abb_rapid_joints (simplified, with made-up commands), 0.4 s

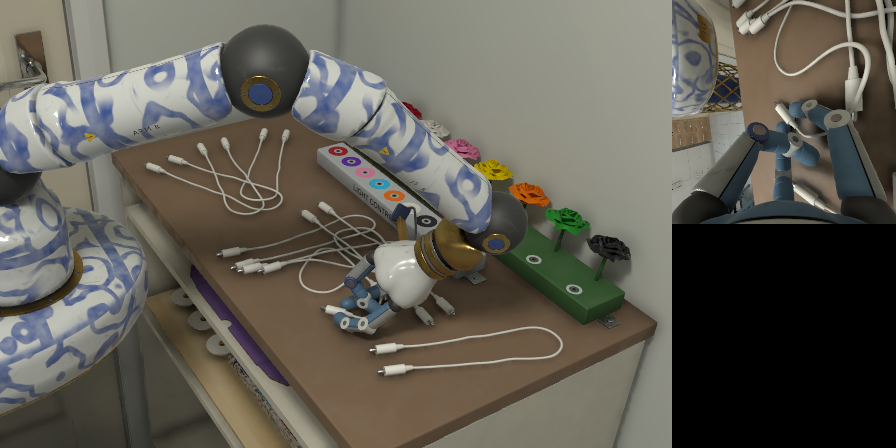R joints 37 62 6 69 7 93 15, 429 -181 867, -47 54 -69, 46 -52 -72, 25, tips 0 28 103, 15 7 146, -14 7 146. Torso joints 541. Base. Camera -67 -922 1585, 45 70 -55, 85 -52 4
MoveAbsJ [36.6,62.2,6.4,69.1,6.9,93.2,15.0], v10, fine, tool0;
g_MoveTo 24.5;
Set_thumb [0.0,28.3,102.5];
Set_index [15.1,6.8,146.3];
Set_middle [-14.4,6.9,146.1];
Set_torso [540.9];
Set_base [0.0,0.0,0.0];

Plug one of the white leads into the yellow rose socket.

MoveAbsJ [36.6,62.4,6.4,69.0,6.9,93.2,15.0], v10, fine, tool0;
g_MoveTo 33.3;
Set_thumb [0.0,28.3,101.9];
Set_index [15.3,16.1,148.1];
Set_middle [-17.7,15.8,148.3];
Set_base [-0.1,0.1,0.0];
